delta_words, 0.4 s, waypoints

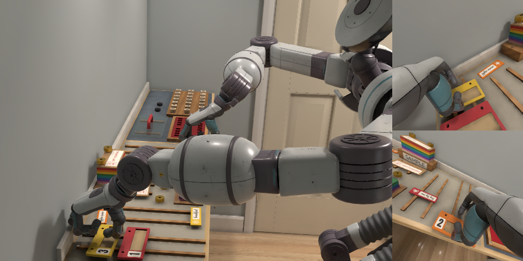R 36 657 1584, -1 99 -14, -99 1 12, 12, tips 24 36 134, 26 81 136, 9 54 93. L -207 662 1023, 1 99 14, 100 0 -10, 13, tips 24 -35 133, 26 -81 136, 9 -54 93. Base. Camera 681, 2 35 94, 100 -4 0

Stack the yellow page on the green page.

R right 0t500500500i500500500m500500500 L down 9 close 7t500495500i501505500m500501500
